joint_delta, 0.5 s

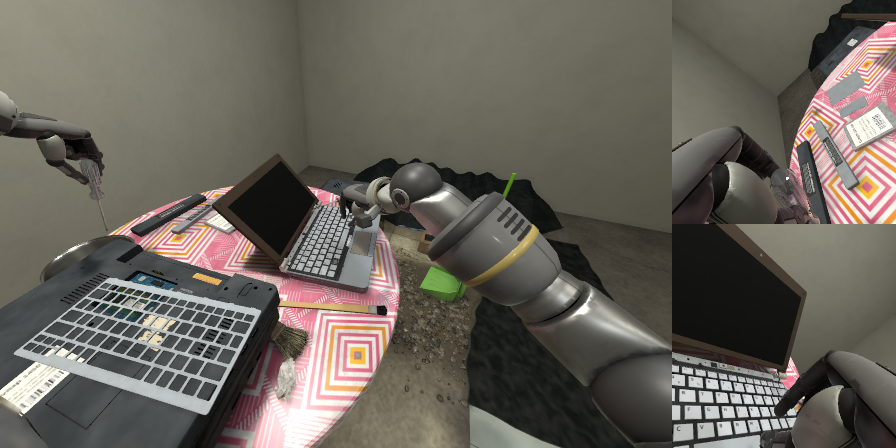R joints 117 8 -62 86 52 -56 10, 795 175 84, 15 25 -96, 52 81 29, 7, tips 13 25 105, 13 53 106, 6 37 62, -8 34 55, -18 33 50. L joints -29 69 105 110 80 -73 10, 574 587 211, 3 13 -99, -97 -25 -6, 7, tips 14 -25 104, 13 -51 105, 5 -38 52, -9 -36 47, -18 -35 43. Torso joints 6. Camera 413 35 387, 72 32 -61, 40 -91 0

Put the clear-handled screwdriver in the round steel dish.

R500500500501499499501499t500501500i500500500m500500500l500500500 L512468476473549529217493t502475490i505524488m500500500r500501500l501501501
